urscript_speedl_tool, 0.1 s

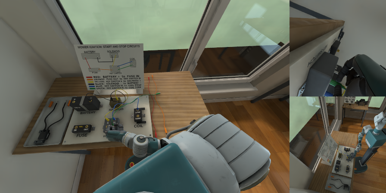R -190 567 168, -40 32 86, -91 -1 -41, 0, tips 15 36 107, 19 56 108, 7 45 63, -10 43 56, -22 42 51. Base. Head -29 57. Camera 645, 0 84 54, 100 0 0

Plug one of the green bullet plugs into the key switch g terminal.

speedl(in_tool([0.000, 0.000, 0.000, 0.00, 0.00, 0.00]), a=5)
rq_move(255)
set_thumb([0.000, 0.000, 0.000])
set_index([0.000, 0.000, 0.000])
set_middle([0.000, 0.000, 0.000])
set_ring([0.000, 0.000, 0.000])
set_little([0.000, 0.000, 0.000])
set_base([0.000, 0.000, 0.00])
set_head([0.00, 0.00])
